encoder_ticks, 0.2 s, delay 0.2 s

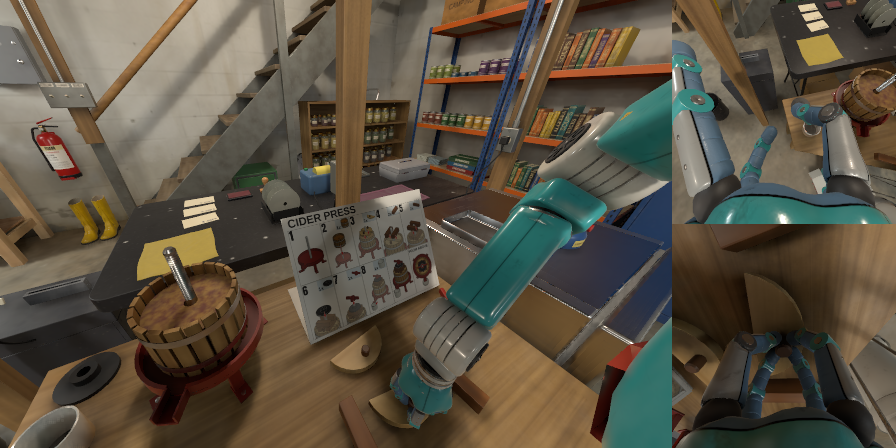R joints 34 51 -99 106 27 -54 -31, 219 -277 752, 5 0 -100, -50 87 -3, 13, tips 0 -13 123, 13 0 123, 0 13 123, -13 0 123. L joints 14 15 26 124 40 -93 113, 479 369 1130, 76 -28 -59, 14 -81 57, 27, tips 0 20 123, 96 0 109, 0 -21 123, -96 0 109. Torso joints 611. Base. Head -36 30. Camera 149 -53 1230, 70 -51 -50, -59 -81 0
2430,2628,926,3259,2359,1433,1698,13,0,-13,123,13,0,123,0,13,123,-13,0,123,2206,2214,2349,3458,2508,986,3337,27,0,20,123,96,0,109,0,-21,123,-96,0,109,611,0,0,2048,1638,2390

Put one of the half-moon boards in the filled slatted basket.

2458,2678,936,3362,2376,1380,1708,0,0,-3,118,-1,0,116,0,-1,116,1,0,116,2206,2214,2349,3458,2508,986,3337,27,0,19,123,96,0,109,0,-21,123,-96,0,109,611,0,0,2048,1639,2389
